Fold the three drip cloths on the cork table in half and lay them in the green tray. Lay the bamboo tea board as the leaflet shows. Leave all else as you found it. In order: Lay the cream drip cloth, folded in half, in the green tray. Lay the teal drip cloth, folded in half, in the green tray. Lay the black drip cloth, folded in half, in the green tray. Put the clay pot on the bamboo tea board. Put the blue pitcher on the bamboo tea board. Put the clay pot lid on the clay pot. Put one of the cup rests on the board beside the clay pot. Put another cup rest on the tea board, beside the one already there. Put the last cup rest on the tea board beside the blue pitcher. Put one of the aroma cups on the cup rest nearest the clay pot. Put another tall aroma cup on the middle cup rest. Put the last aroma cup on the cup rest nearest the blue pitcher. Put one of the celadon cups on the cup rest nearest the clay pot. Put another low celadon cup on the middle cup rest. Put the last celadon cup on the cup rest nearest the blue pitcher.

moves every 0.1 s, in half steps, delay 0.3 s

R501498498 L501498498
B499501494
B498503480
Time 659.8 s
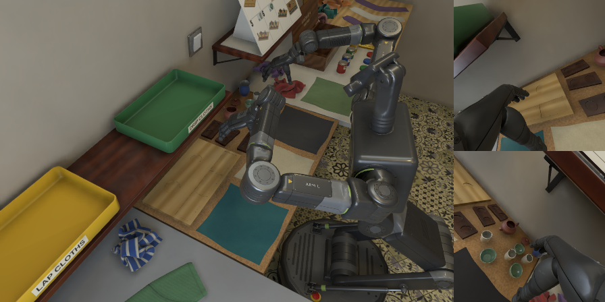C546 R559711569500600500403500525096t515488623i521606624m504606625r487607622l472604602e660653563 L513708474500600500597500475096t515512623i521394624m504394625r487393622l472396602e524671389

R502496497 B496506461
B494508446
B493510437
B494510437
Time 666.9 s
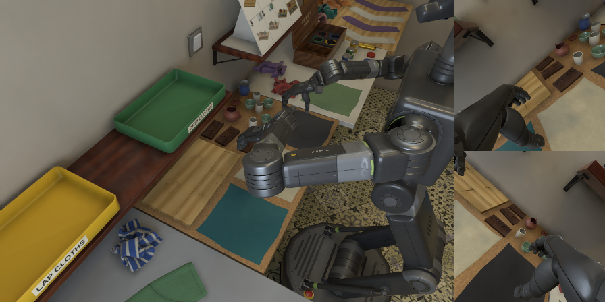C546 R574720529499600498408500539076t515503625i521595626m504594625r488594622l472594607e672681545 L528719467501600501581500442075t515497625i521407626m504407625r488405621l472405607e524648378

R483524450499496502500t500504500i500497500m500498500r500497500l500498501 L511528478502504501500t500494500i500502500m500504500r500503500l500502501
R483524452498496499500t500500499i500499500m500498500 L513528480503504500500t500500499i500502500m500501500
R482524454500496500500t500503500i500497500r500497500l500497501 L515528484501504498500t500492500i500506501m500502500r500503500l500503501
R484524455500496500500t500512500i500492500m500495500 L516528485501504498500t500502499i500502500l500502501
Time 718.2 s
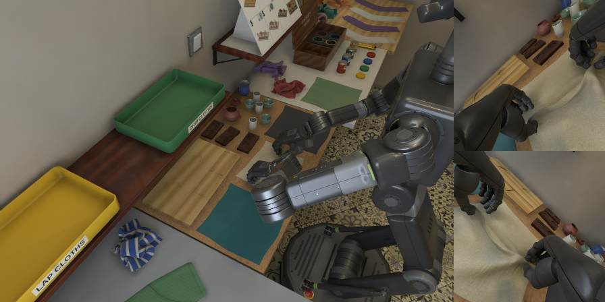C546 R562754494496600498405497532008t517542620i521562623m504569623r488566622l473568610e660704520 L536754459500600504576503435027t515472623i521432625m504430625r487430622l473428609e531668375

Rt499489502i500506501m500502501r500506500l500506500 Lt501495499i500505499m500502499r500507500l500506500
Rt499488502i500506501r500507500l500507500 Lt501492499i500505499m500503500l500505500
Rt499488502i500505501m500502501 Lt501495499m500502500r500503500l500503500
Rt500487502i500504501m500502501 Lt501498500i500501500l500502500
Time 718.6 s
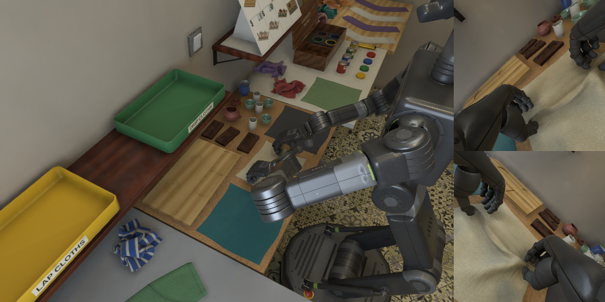C546 R562754495496600498405497532015t516536622i521564624m504568624r488564622l473566610e660704520 L536753459500600504576503435028t515473624i521431625m504430625r487431622l472429609e531668375

Rt500487502 Lt501499500r500502500l500502500
Rt500488502m499502501 Lt501500500i500499500
Rt500488502i500502500
Ri500499500 Lt501501500i500499500l500501500
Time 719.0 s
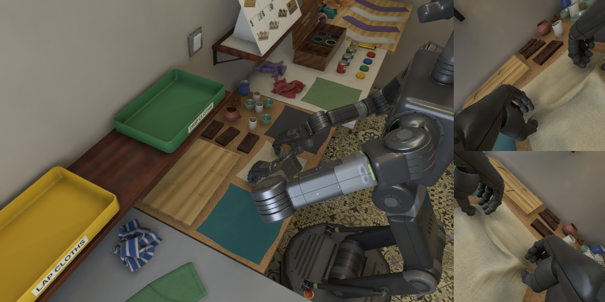C546 R562754494496600498405497532025t515529623i521569625m504569625r488571622l473572610e659704520 L537754458500600504576503435022t514471623i521436625m504432625r487436622l472434609e531668375

Rt499489502 Lt501501501i500499501
Rt499496501i500496500m500498500r500498500l500498500 Lt501499500
Rt500506499i500495499m501497499r500493500l500493500 Lt501494500i500502500m500501500
Rt501516496i500491497m501494498 Lt501490498i500505498m500502499
Rt502520494i500490497m501494498r500495500l500495500 Lt501492499i500504499
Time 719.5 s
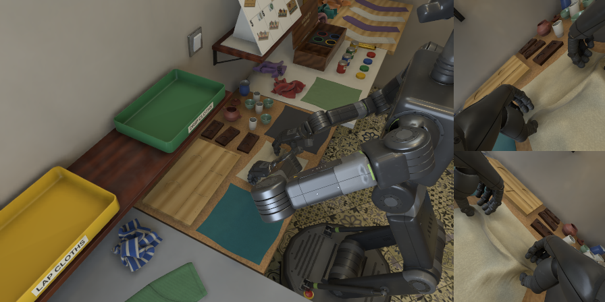C546 R562753495496600498405497532031t515524624i521570626m503570626r488571622l473573610e659704520 L536754459500600504576503435023t515472623i521435625m504433625r487438622l472436609e531668375

Rt502520494i500491497m500495498 Lt502492498i500503499m500502499r500501500l500501500
Rt502517494i499492498m500494499r500498500l500498500 Lt502489497i500504499m500503500
Rt500508498r500497500l500497500 Lt502488497i500504499m500503500
Rt500503499i500496499r500497500 Lt501491498r500501500l500501500
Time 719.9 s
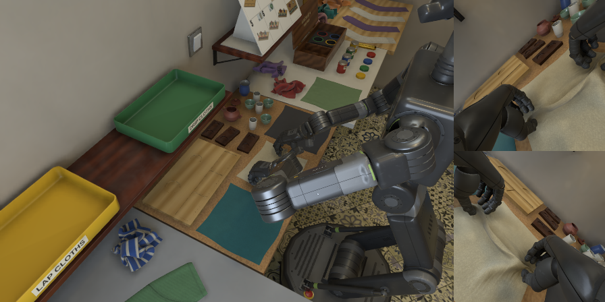C546 R563754494497600498405498532012t516536621i521561623m504565624r488564622l472566610e660704520 L537754458500600504576502435017t514468623i521438624m504434624r487438622l472436609e531669375

Rt500499501i500497500m500498501r500497500l500497500 Lt500498500r500502500l500502500
Rt499496502i500499501r500497500l500497500 Lt500503501i500499501m500500501r500503500
Rt499495502i500500501m500499501 Ll500502500
Rt499495502r500498500l500498500 Lt500502501i500500501m500501501
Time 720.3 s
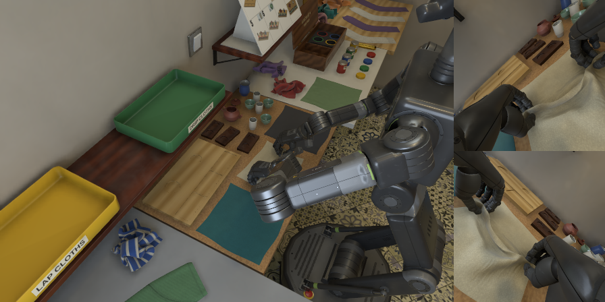C546 R562754495496600498405497532001t516544620i520559623m504561623r488561622l472563610e660704520 L536754459499600504576503435003t516458621i521442623m504438623r487439622l472437609e531669375

Rt500498501r500498500 Lt500497500i500502500
Rt500504499i500497499m500497500 Lt501489496i500506498m500504499r500501500l500501500
Rt501510496i500494498m500496499l500499500 Lt502481491i499510496m500507498l500502500
Rt503520491i500488496m500492498 Lt502479489i499513495m500508498r500502500
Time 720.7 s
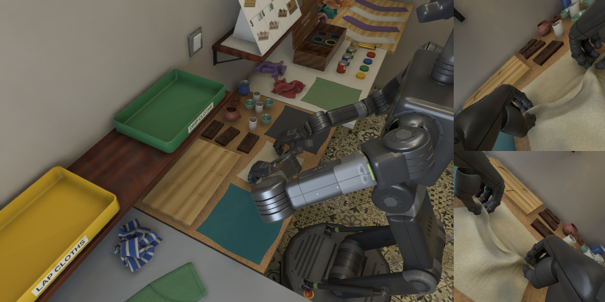C546 R562754495496600498405497532005t516539622i521558624m504561624r488558622l472560610e660704520 L536754459499600504576503435005t516460621i521443624m504438624r487442622l472439609e531669375

Rt503523489i499487495m500492498r500499500 Lt503478489
Rt503523488i499486494l500499500 Lt504477488i499515494m500505498l500501500
Rt503524488i499485494m500493498r500498500l500498500 Lt504477488i499516494m500505498r500502500l500502500
R503506500501500498500t504524487i500483493r500498500l500497500 Lt504476487i499517493m500506498
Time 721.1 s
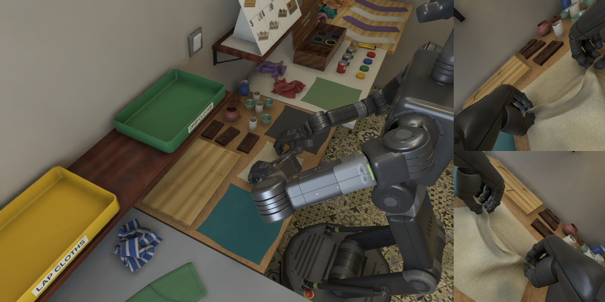C546 R562754495496600498405497532000t516543621i521557624m504559623r488557622l472559610e660704520 L536754459499600504576503435000t515456621i521443624m504443623r487443622l472441609e531669375

Rm500493497 Li500518493r500502500l500502500
Rt503525487m501492497r500498500 Lm501506498r500502500
Lt505475487
Rl501499500 Li500518493m501506498l501501500
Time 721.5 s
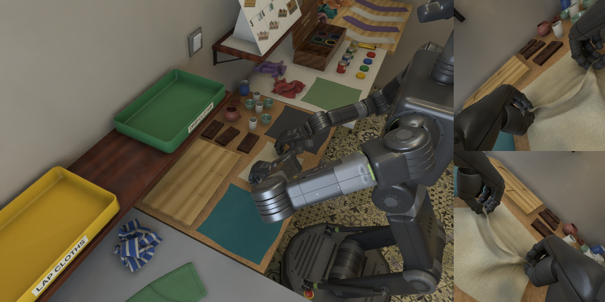C546 R562754494496600498405497532000t516544621i521557624m504556624r488555622l472557610e660704520 L537754459499600505576503435000t515455621i519442624m504444623r487445622l472443609e531669375

Ri496483493r500499500 Lr500501500
Rm500491497 Li498519492m500507497l500501500
Ri497482493 Lt503475486r500501500l500501500
Rt505525487l500499500 Li498519492l500501500
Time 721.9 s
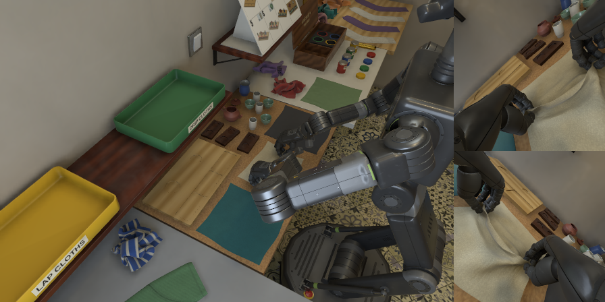C546 R562754495496600499405497532000t516545621i524557624m505556624r488553622l472555610e660704520 L536754459499600504576503435000t516455621i521443625m505445624r487447622l472444609e531669375

Ri500481492m500491496r500499500
Rt505526486 Lm501507497
Ri499481492l500499500 Lt505474486i498519492r500501500l500501500
hold
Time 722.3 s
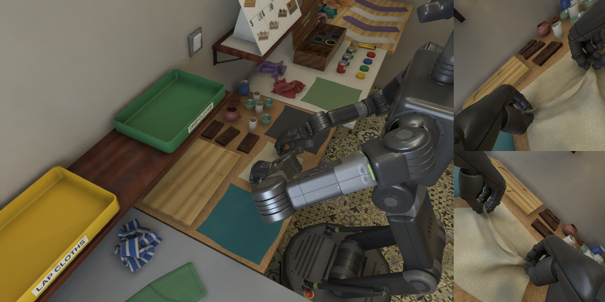C546 R562754494496600499405497531000t514545621i520557625m504556625r488552622l473554610e660704520 L537754459499600505576503435000t513455621i518443625m504445624r487448622l472446609e531669375

Rm501490496r500499500
Li492514494m500508497l500501500
Lt504474486r500501500
Rt504526486 Li494515493
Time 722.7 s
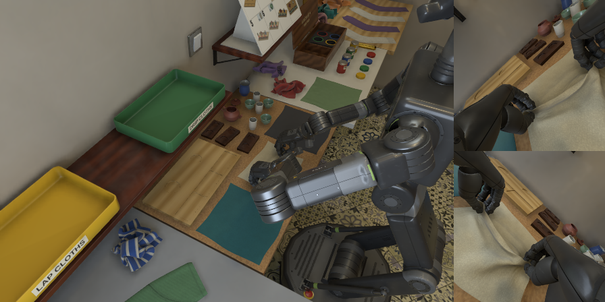C546 R562754494496600499405497531000t515545621i524555625m503556625r488551622l473553610e660704520 L536754458499600504576503435000t515454621i527447624m504445624r487448622l472447609e531669375

Li499518492m501509496
Lt508474486l500501500
Rl500499500 Lm501510496r500501500
hold
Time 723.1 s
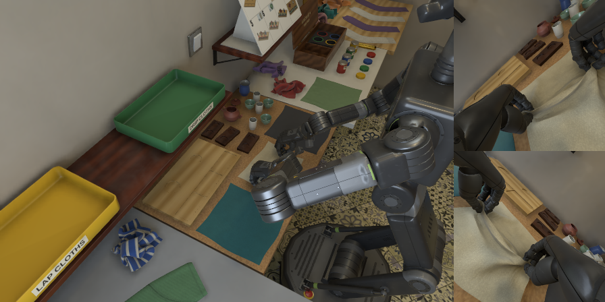C546 R562754494496600499405496531000t515545621i525555625m504556625r488551622l473553610e660704520 L537754459499600504576503435000t512453621i520446625m503444624r487449622l472447609e531669375

hold
Li499519491
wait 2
R502504501 L498504496
R502498501 L498500496t509474485i501519491
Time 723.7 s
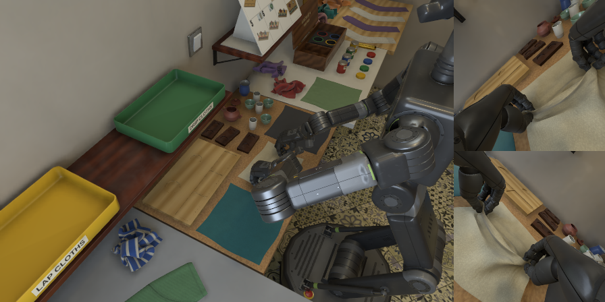C546 R562754494496600499405497531000t515545621i525555625m504556625r488551622l472552610e660704520 L537754459499600504576503435000t512453621i520446625m503444625r487450622l472448609e531669375

R502492501 L499492494
R500484503 L501484496
R499478502 L501478498m502511495
R500474500 L501476498
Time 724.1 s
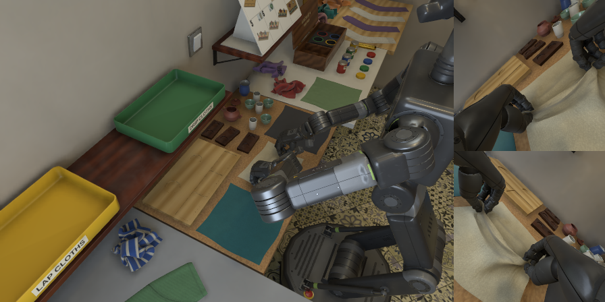C546 R562753494497600499405497531000t515545621i525555625m504556625r488551622l472552610e660704520 L536753459499600504576503435000t511453621i521446625m503443625r487450622l472448609e531669375

R500476500 L501476498
R500476500 L501476498
R499478502 L500476500e493484500
R499478502 L502478501e493484500
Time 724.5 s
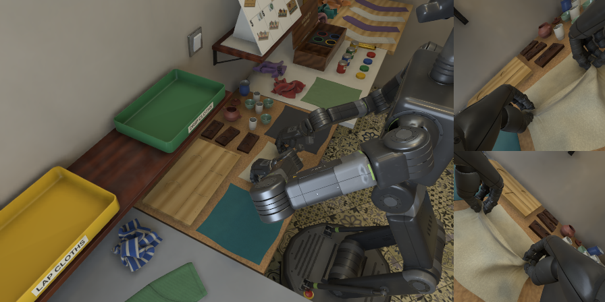C546 R562749495497600499405497532000t515545621i525555625m504556625r488551622l472552610e659704521 L537750458500600504576503435000t512453621i523447625m504443626r487450622l472448609e531667374

R499480502 L500480500e496488499
R500482500 L503482500e497490498
R500486500 L501486498
R500488500 L501490498
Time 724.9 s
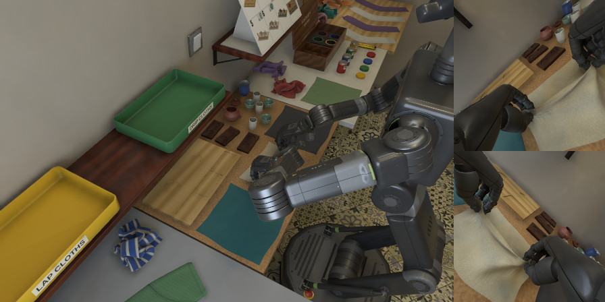C546 R562745495497600499405497531000t515545621i525555625m504556625r488551622l472552610e658703522 L537745458500600504576503435000t512453621i523447625m505443626r487450622l472448609e529664373

L501494498
hold
hold
L500498500
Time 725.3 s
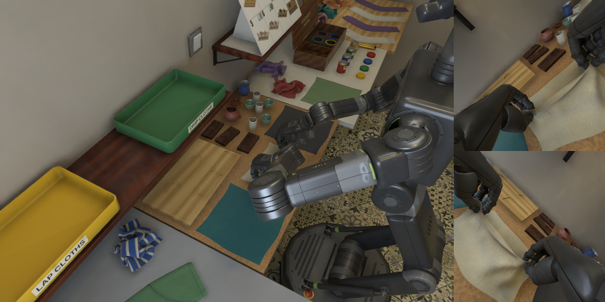C546 R562743495497600499405497531000t515545621i525555625m504556625r488551622l472552610e658703523 L537743458500600504576503435000t512453621i523447625m505443626r487450622l472448609e529663373

L500496500
R500490500 L500490500
R500482500 L501482498
R500470500 L501472498
R500464500e490490513 L502464497
R499460502e488490516 L503460500
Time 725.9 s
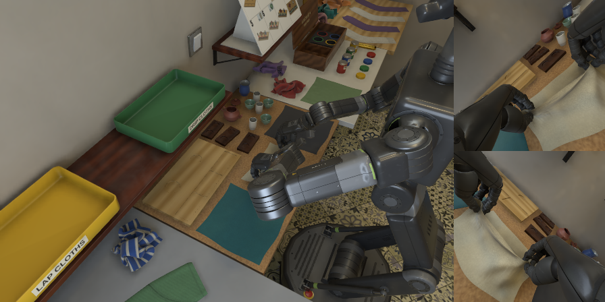C546 R562742495497600499405497532000t515545621i525555625m504556625r488551622l472552610e658703523 L537742458500600504576503435000t512453621i523447625m505443626r487450622l472448609e529662373

R500460503 L503460500
R502460501t504526486 L504462498
R500460500 L502460497
R500460500m501489495r500499500 L501460498e492474497
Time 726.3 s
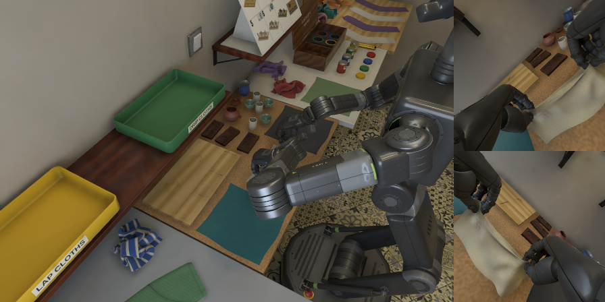C546 R561735495497600499405497532000t515545621i525555625m504556625r488551622l472552610e656701525 L537735458500600504576503435000t512453621i523447625m505443626r487450622l472448609e528659371

R499460502i494482492 L501460498e492472497
R499460502 L503460500
R499460502 L503460500
R499460502i497480492 L502460497
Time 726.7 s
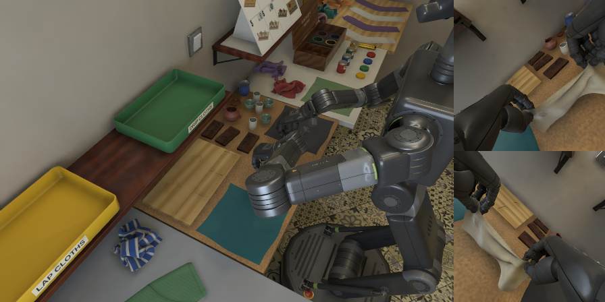C546 R561728495497600499405497532000t515546621i525555625m504556625r488550622l472552610e653700526 L537728457500600504576503435000t512453621i523447625m505443626r487450622l472448609e527655370

R500460503t506526485i498480491l500499500 L502460497
R502466501t506527485 L501464498
R502470501m501488495r500499500 L501470498
R500478503 L501478498
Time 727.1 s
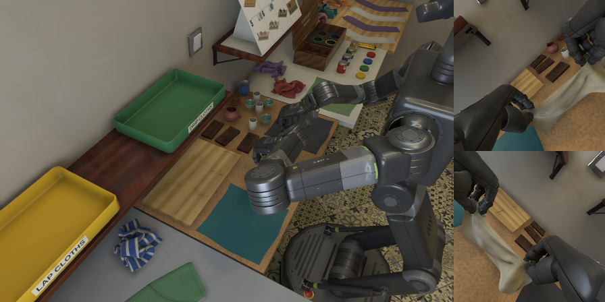C546 R561720496497600499405497532000t514546622i523555626m504556626r488550622l472552610e650699527 L538720457500600504576503435000t512453621i523447625m505443626r487450622l472448609e526651369

R502484501 L501484498
R502490501t507527485i500479491
hold
hold
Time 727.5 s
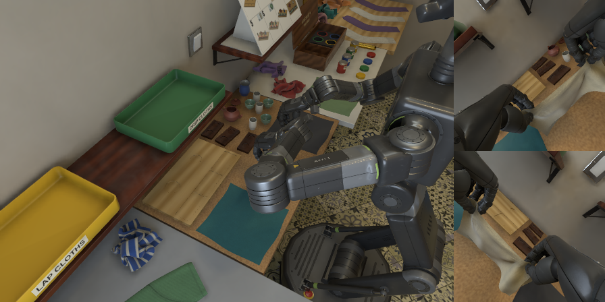C546 R561715496497600498405497531000t512546621i519556626m503556626r488549622l472551610e648698528 L538715457500600504576503435000t512453621i523447625m505443626r487450622l472448609e525648369

Rt506528485l500499500 L501498498
Rm501487494
Rr500499500
hold
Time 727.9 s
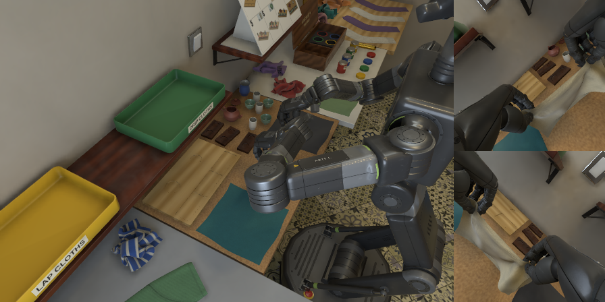C546 R561714496497600499405498531000t514546621i523555626m504556626r488549622l472551610e647698528 L538714457500600504576503435000t512453621i523447625m505443626r487450622l472448609e525648369

hold
Rm502487493
hold
hold
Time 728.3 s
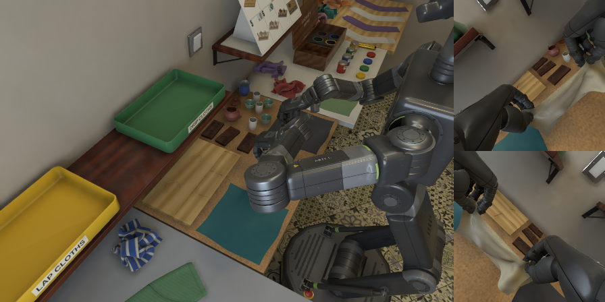C546 R561714496497600499405498532000t514546622i523555626m503556627r488548622l472550610e647698528 L538714457500600504576503435000t512453621i523447625m505443626r487450622l472448609e525648369

hold
hold
hold
hold
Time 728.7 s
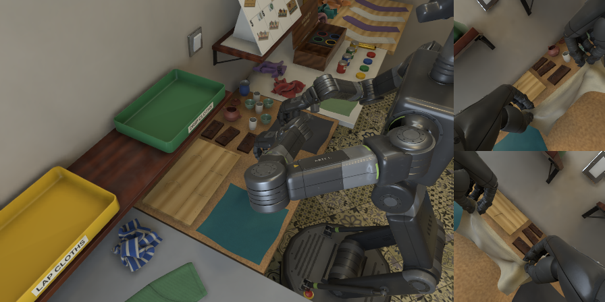C546 R561714496497600499405498532000t514546622i523555626m505556627r488548622l472550610e647698528 L538714457500600504576503435000t512453621i523447625m505443626r487450622l472448609e525648369

hold
B500501500
B503508500
B506519500
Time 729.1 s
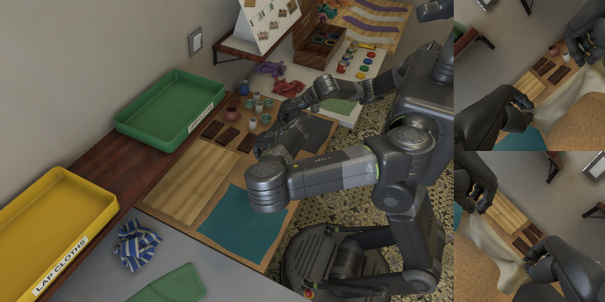C546 R561714496497600499405498532000t514546622i523555626m505556627r488548622l472550610e647698528 L538714457500600504576503435000t512453621i523447625m505443626r487450622l472448609e525648369

B510531500
B514543500
B517552500
B519558500
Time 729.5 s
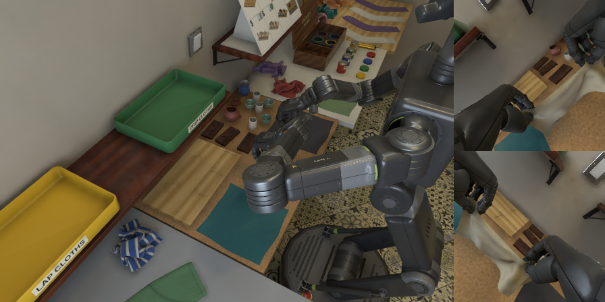C546 R558714494496600498405497532000t514546622i523555626m505556627r488548622l472550610e644698526 L535714455499600503576503435000t512453621i523447625m505443626r487450622l472448609e523648366

B520561500
B521562500
B520561500
R502498501 B518557500
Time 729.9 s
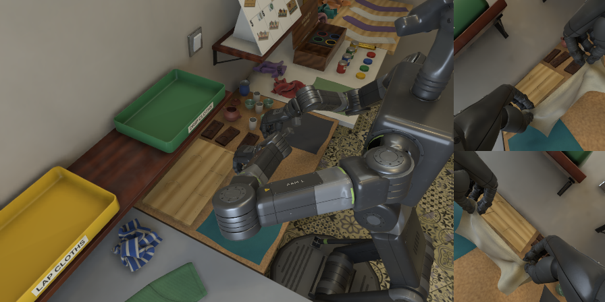C546 R540714477497600499405497531000t514546622i523555626m505556627r488548622l472550610e629698511 L517714438500600504576503435000t512453621i523447625m505443626r487450622l472448609e508648352

B516551500
B514543500
B510531500
B506519500
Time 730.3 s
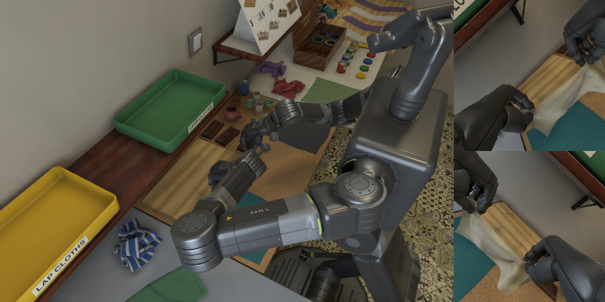C546 R521714460497600499405498532000t514546622i523555626m505556627r488548622l472550610e610698494 L498714421500600504576502435000t512453621i523447625m505443626r487450622l472448609e488648335

hold
hold
hold
hold
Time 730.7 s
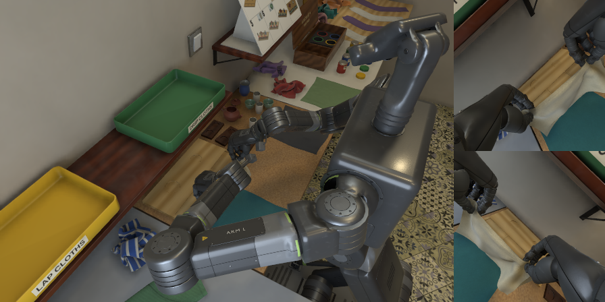C546 R512714451497600499405498532000t514546622i523555626m505556627r488548622l472550610e600697485 L489714413500600504576503435000t512453621i523447625m505443626r487450622l472448609e477648325

hold
hold
hold
hold
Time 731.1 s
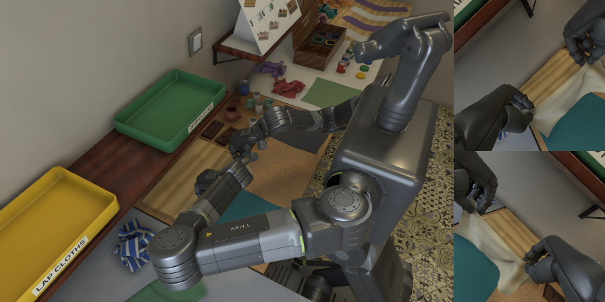C546 R513714453497600498405497532000t514546622i523555626m505556627r488548622l472550610e599698484 L490714414500600504576503435000t512453621i523447625m505443626r487450622l472448609e477648325

hold
hold
hold
R501486498 L501486498502500501500
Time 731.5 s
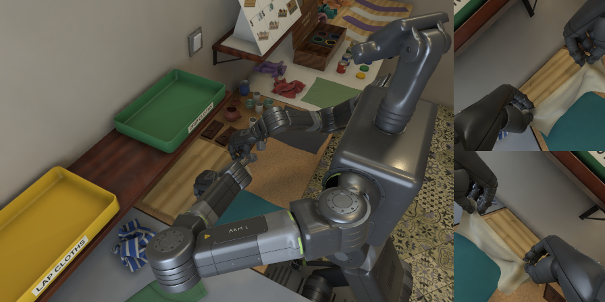C546 R512714452497600499405498532000t514546622i523555626m505556627r488548622l472550610e599698484 L490714413500600504576503435000t512453621i523447625m505443626r487450622l472448609e477648325

R503470500502500504500 L501470498503500502500
R503450500502500507500 L504450498504500505500
R504440501503500510500 L505438496505500506500
R503432500503500510500 L505432496507500508500
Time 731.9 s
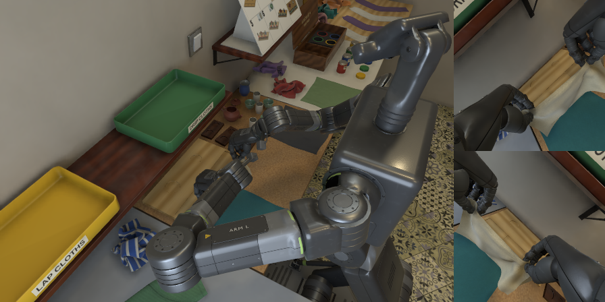C546 R512713452497600499405497532000t514546622i523555626m505556627r488548622l472550610e599698484 L490713413499600504576503435000t512453621i523447625m505443626r487450622l472448609e477648324

R503430500503500510500 L504430498507500508500e498464493
R503430500502500507500 L504432498504500508500
R504432501502500507500 L503430500505500506500
R504432501503500510500 L501432498505500506500
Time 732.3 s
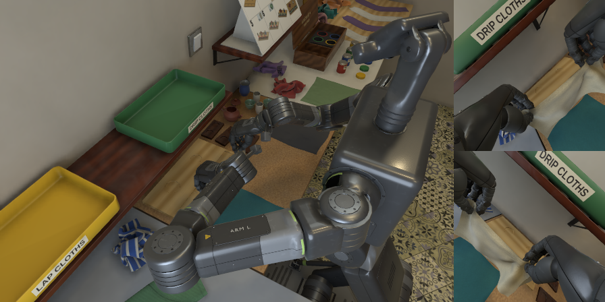C546 R513701452490600501406491531000t514546622i523555626m505556627r488548622l472550610e595696485 L490701413495600508576509436000t512453621i523447625m505443626r487450622l472448609e477643322

R503430500503500510500 L501430498507500508500
R503430500503500510500 L502430497507500508500e502462494
R503430500504500508500 L504430498505500506500
R503432500502500507500 L503430500504500505500
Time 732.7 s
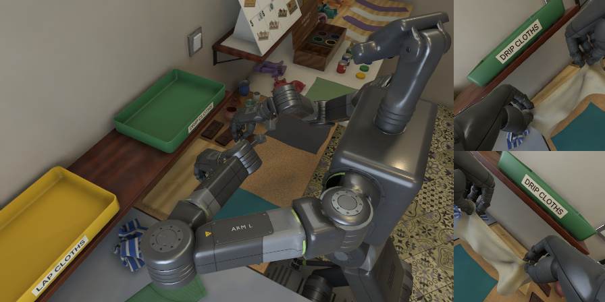C546 R513688452485599502406485531000t514546622i523555626m505556627r488548622l472550610e589693487 L490688413490599512575515436000t512453621i523447625m505443626r487450622l472448609e477637322

R502430501501500506500e454452518 L503430500504500505500
R502428501e458432536 L501430498
R502428501502500504500e462416544 L500428500502500504500
R500428503e468412543 L499428502
